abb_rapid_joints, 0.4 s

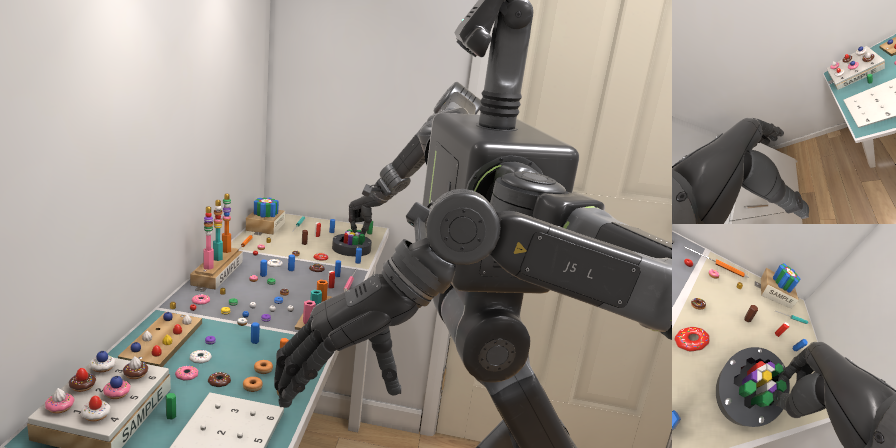R joints 66 112 -125 80 31 1 86, 97 -756 851, 0 0 -100, 68 -73 0, 4, tips 15 33 124, 16 59 126, 7 45 63, -10 42 56, -22 42 51. L joints 94 116 -79 133 87 -67 19, 276 438 1113, 0 0 -100, -100 0 0, 96, tips 15 12 123, 21 -106 124, 4 -106 125, -13 -107 122, -28 -104 102. Torso joints 367. Base. Camera 354 1010 1503, -10 -94 -33, -99 8 7
T_ROB_R: MoveAbsJ [66.2,112.1,-125.3,80.4,31.0,1.0,85.8], vmax, fine, tool0;
T_ROB_R: g_MoveTo 4.2;
T_ROB_R: Set_thumb [15.2,33.0,124.4];
T_ROB_R: Set_index [15.6,59.2,125.6];
T_ROB_R: Set_middle [6.5,45.2,62.7];
T_ROB_R: Set_ring [-10.0,42.3,56.2];
T_ROB_R: Set_little [-21.9,41.9,51.2];
T_ROB_L: MoveAbsJ [94.4,115.6,-79.4,133.0,86.8,-66.7,19.4], vmax, fine, tool0;
T_ROB_L: g_MoveTo 96.0;
T_ROB_L: Set_thumb [15.0,12.0,123.1];
T_ROB_L: Set_index [21.1,-105.7,124.2];
T_ROB_L: Set_middle [4.0,-106.2,125.3];
T_ROB_L: Set_ring [-12.6,-106.9,121.5];
T_ROB_L: Set_little [-28.1,-104.4,102.2];
Set_torso [367.4];
Set_base [0.0,0.0,0.0];

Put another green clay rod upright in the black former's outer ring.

T_ROB_R: MoveAbsJ [67.8,111.9,-126.7,79.9,30.9,0.9,85.6], vmax, fine, tool0;
T_ROB_R: g_MoveTo 0.0;
T_ROB_R: Set_thumb [16.2,42.2,122.1];
T_ROB_R: Set_index [16.9,50.8,123.0];
T_ROB_R: Set_middle [6.5,45.2,62.5];
T_ROB_R: Set_ring [-10.1,42.6,56.2];
T_ROB_R: Set_little [-21.4,41.5,51.3];
